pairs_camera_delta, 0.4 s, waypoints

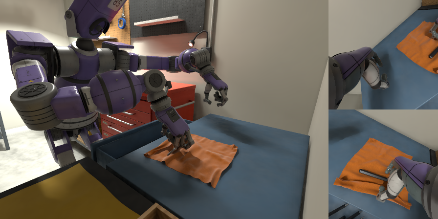R 36 114 600, -7 81 58, 75 43 -50, 28, tips 16 18 107, 16 80 108, 6 43 74, -10 40 66. L 211 -15 746, -2 96 28, -66 -22 72, 15, tips 17 -25 106, 17 -68 108, 7 -44 75, -10 -40 66. Base. Camera 1156, 1 -96 -28

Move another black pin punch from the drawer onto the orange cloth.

R: position x=-5 y=-29 z=-4 rotation rx=+0.1 ry=+0.0 rz=+0.1 grip=-2 thumb thumb_x=+0 thumb_y=+0 thumb_z=+0 index index_x=+0 index_y=-4 index_z=+0 middle middle_x=+0 middle_y=+0 middle_z=+0 ring ring_x=+0 ring_y=-1 ring_z=+0 | L: position x=+0 y=+0 z=+0 grip=+1 thumb thumb_x=+0 thumb_y=+0 thumb_z=+0 index index_x=+0 index_y=+0 index_z=+0 middle middle_x=+0 middle_y=+0 middle_z=+0 ring ring_x=+0 ring_y=+0 ring_z=+0 | base forward=+0 left=+0 turn_left=+0.0
